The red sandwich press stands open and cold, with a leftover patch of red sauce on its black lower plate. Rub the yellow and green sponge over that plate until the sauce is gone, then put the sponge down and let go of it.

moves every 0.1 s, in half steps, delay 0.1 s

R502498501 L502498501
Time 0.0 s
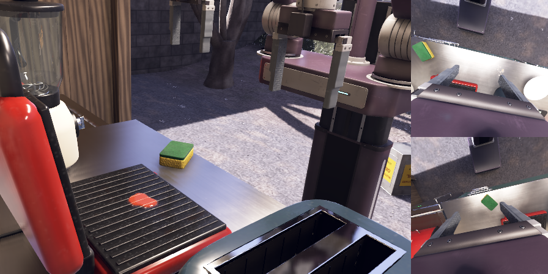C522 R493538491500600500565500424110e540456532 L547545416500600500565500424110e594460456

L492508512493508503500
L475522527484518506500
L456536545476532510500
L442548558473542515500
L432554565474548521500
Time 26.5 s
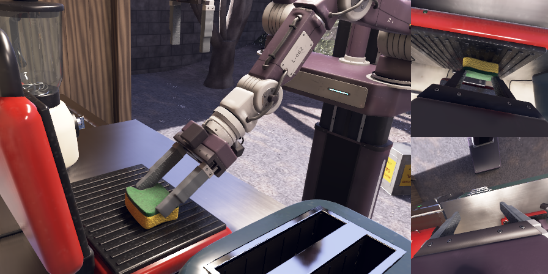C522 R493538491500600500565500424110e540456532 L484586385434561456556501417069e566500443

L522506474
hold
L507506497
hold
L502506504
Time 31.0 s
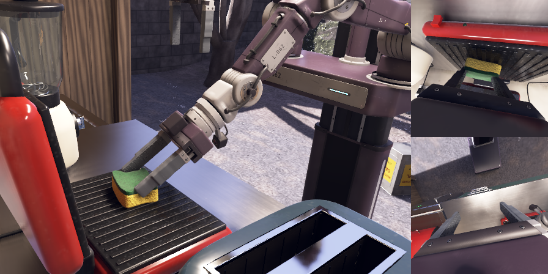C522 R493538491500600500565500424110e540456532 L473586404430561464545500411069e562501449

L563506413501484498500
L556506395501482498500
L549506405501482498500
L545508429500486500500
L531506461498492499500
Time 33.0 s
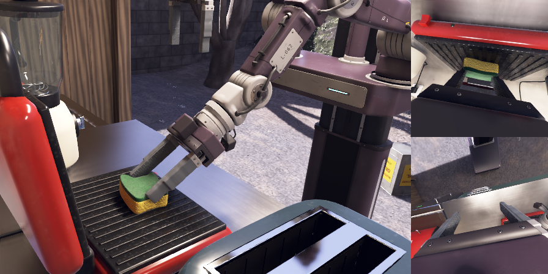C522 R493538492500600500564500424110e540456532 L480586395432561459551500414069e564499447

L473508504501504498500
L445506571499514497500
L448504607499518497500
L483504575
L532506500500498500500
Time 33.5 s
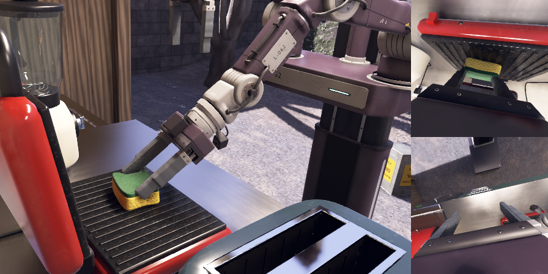C522 R493538491500600500565500424110e540456532 L473586403430561463546500411069e563501449

L559506434500486500500
L560506400501482498500
L525506430
L473508504501504498500
L445506571501514498500
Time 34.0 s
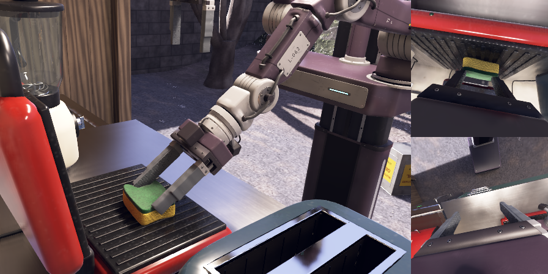C522 R493538491500600500565500424110e540456532 L481586390433561458554500416069e566501444

L448506607501520498500
L483504575500512500500
L532506500500496500500
L559506434501486498500
L560506400501482498500
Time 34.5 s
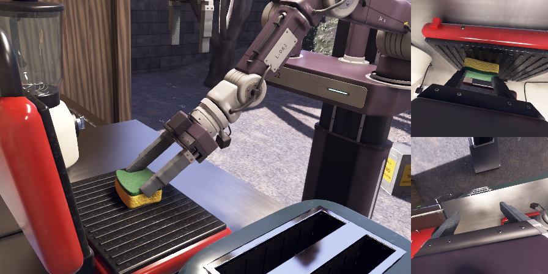C522 R493538492500600500565500424110e540456532 L477586400431561461549500413069e563500449

L525506430
L473508504501504498500
L446506570499516497500
L448506607499520497500
L482504577
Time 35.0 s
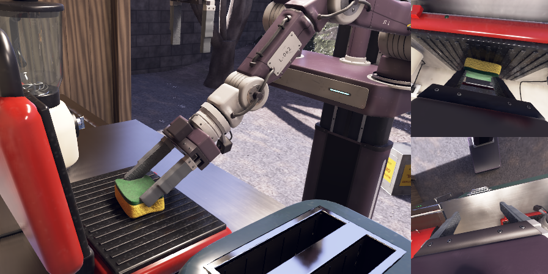C522 R493538491500600500565500424110e540456532 L476586395431561461550500413069e564502446

L532504500501496498500
L559506434503486499500
L560508400503482499500
L525506430
L473506504501502498500
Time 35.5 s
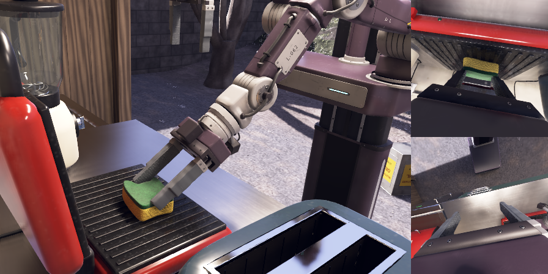C522 R493538492500600500564500424110e540456532 L482586390433561458554501416069e565500445

L446506570498514499500
L448504607498520499500
L483504575
L532506500501498498500
L559506434501486498500
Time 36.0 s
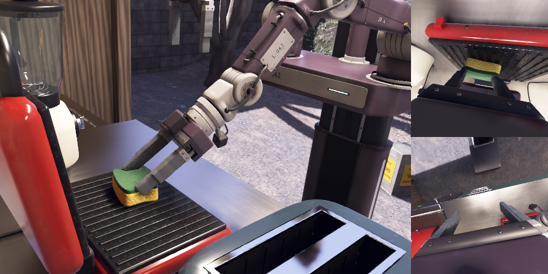C522 R493538491500600500565500424110e540456532 L474586404430561463546500411069e562501450

L560506400503480499500
L554506399503482499500
L550508415501484498500
L540506445499488497500
L522506474
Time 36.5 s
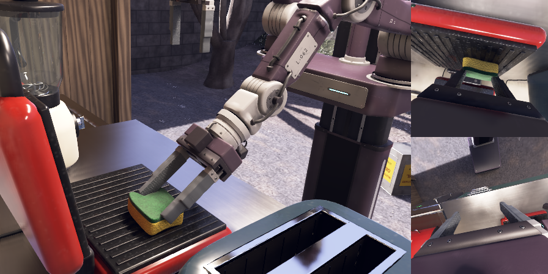C522 R493538491500600500565500424110e540456532 L485586383435561455557501418069e567501441

hold
hold
hold
L502506504
L485506529500506500500
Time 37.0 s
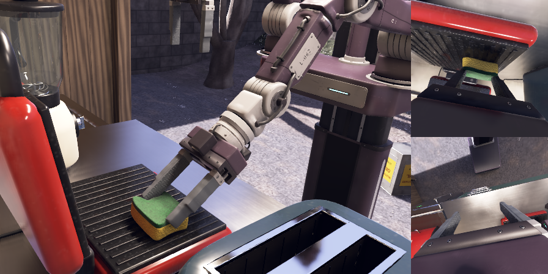C522 R493538491500600500565500424110e540456532 L488586380436561453560500420069e568501440

L462506556498512499500
L443506575499516497500
L433506585501518498500
L441506598501520498500
L464506601501518498500
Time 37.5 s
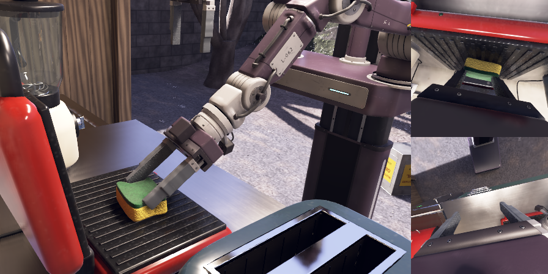C522 R493538491500600500565500424110e540456532 L476586395432561460550500414069e564502445

L509506540503506499500
L548506465503492499500
L561506413503484499500
L546506406501482498500
L499508466501496498500
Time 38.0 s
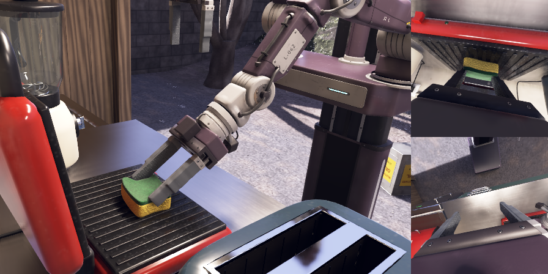C522 R493538492500600500564500424110e540456532 L480586395432561460551500414069e565499446

L455508542501510498500
L443504592498518499500
L461504601498518499500
L507504541501504498500
L549506463501490498500
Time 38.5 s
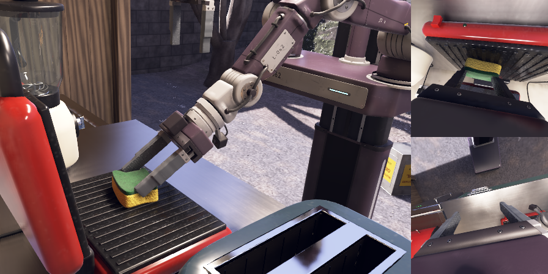C522 R493538491500600500565500424110e540456532 L473586404430561464546499411069e562501449

L562506411503484499500
L549506405503484499500
L499508466501496498500
L453508541499510497500
L442506594498518499500
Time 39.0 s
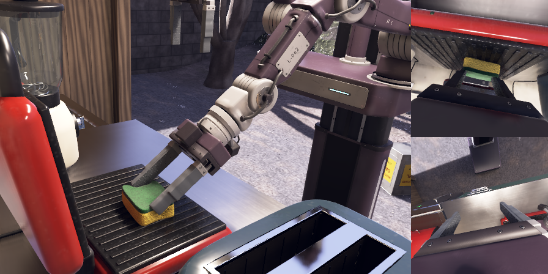C522 R493538491500600500565500424110e540456532 L479586391432561459553501415069e565501444

L463506603500518500500
L508504542501504498500
L549506463501490498500
L562508411501484498500
L547506404501484498500
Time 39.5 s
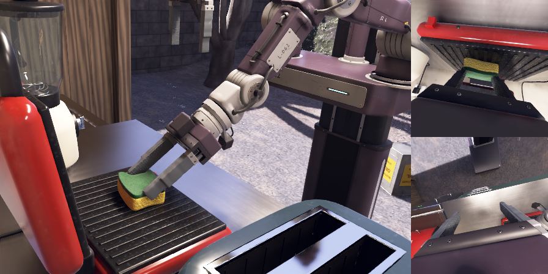C522 R493538492500600500564500424110e540456532 L478586398431561460550500413069e563500448

L499506466501496498500
L455506542501510498500
L445506593501518498500
L461506601499518497500
L507504541500504500500
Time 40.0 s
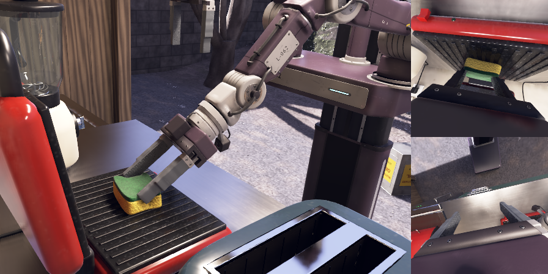C522 R493538491500600500565500424110e540456532 L475586398431561462549500413069e563502447

L548504465500490500500
L561506413503484499500
L547508404501484498500
L500508464501496498500
L455506542501510498500
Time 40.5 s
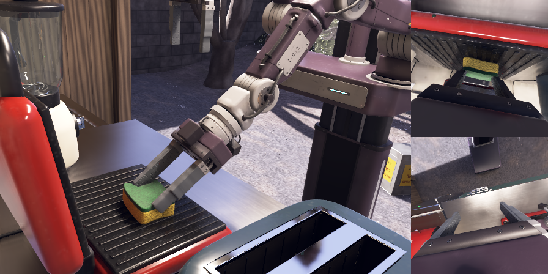C522 R493538491500600500564500424110e540456532 L482586389433561457554500416069e566500444

L445504593499518497500
L461506601499518497500
L507504541500504500500
L548506465502490501500
L562506411503482499500
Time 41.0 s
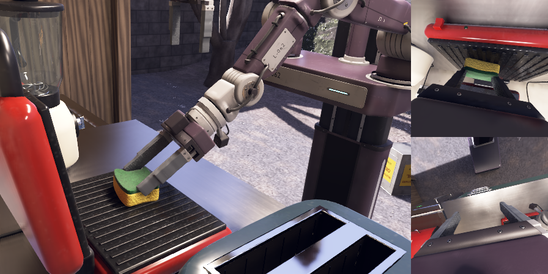C522 R493538491500600500565500424110e540456532 L474586403430561463546499411069e562500449

L556506395501482498500
L551508406501484498500
L547508430499486497500
L532506459499490497500
hold
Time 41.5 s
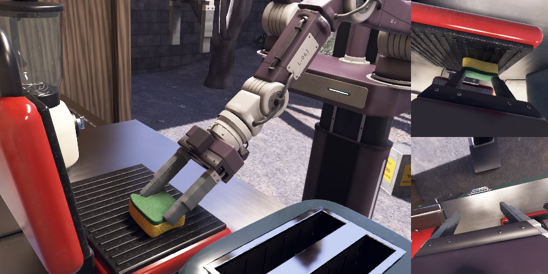C522 R493538491500600500565500424110e540456532 L487586381436561454559500419069e568501441

hold
hold
hold
L494506516501504498500
L473506544501510498500
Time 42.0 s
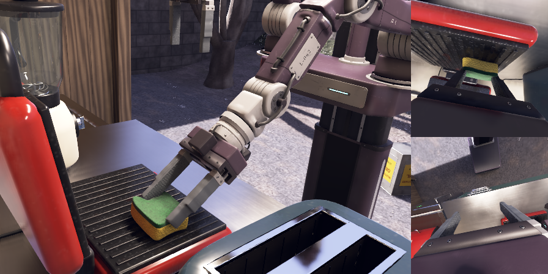C522 R493538491500600500565500424110e540456532 L487586381436561453560500420069e568501440

L453504567499514497500
L436504577499516497500
L437506590501518498500
L449506608500520500500
L485506577
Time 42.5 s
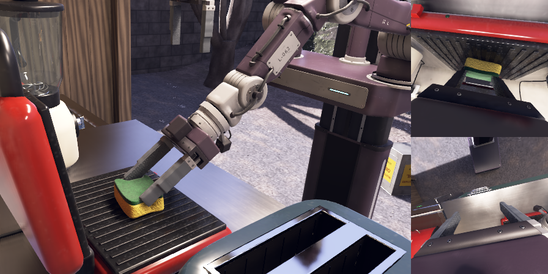C522 R493538491500600500565500424110e540456532 L475586398431561461549500413069e564502446

L532506500503498499500
L557506432503486499500
L560506400503482499500
L552506400501482498500
L550506415501484498500
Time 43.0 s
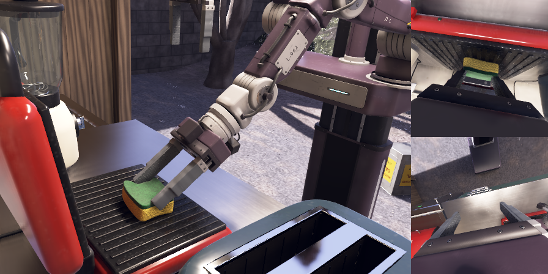C522 R493538492500600500564500424110e540456532 L482586390433561457554501416069e565500445

L540506445499490497500
L522506474499494497500
hold
hold
hold
